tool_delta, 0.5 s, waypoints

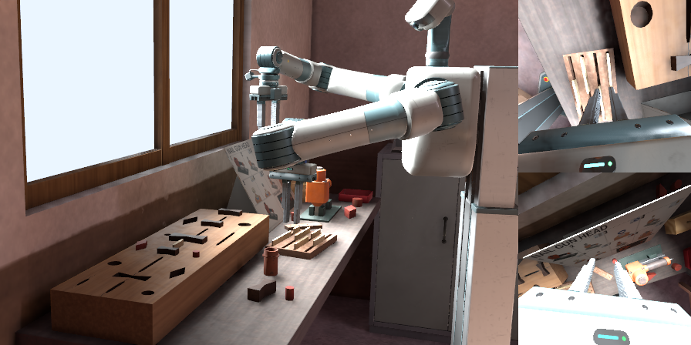R 35 239 2139, 0 100 0, 74 0 67, 47. L 104 447 1823, 0 100 0, -91 0 42, 21. Base. Camera 528, 0 17 99, 100 -2 0

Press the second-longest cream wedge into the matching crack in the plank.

R500501500500500500500 L447484515500499502500 B500500500
